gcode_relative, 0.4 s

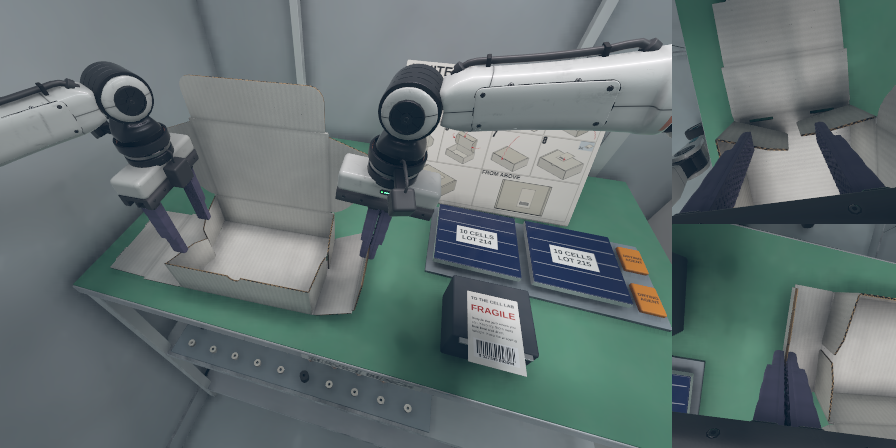R 459 -56 969, 3 10 -99, 23 97 10, 2. L 523 271 947, 0 0 -100, 97 -23 0, 72. Base. Head 0 48. Camera 147 -1 1376, 67 0 -74, 0 -100 0

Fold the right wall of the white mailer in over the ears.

T1 G91 G1 X11.6 Y51.0 Z19.2 A-5.5 B1.4 C0.0 S0.3
T2 G91 G1 X0.0 Y0.0 Z0.0 A-0.2 B-0.2 C0.0 S72.3
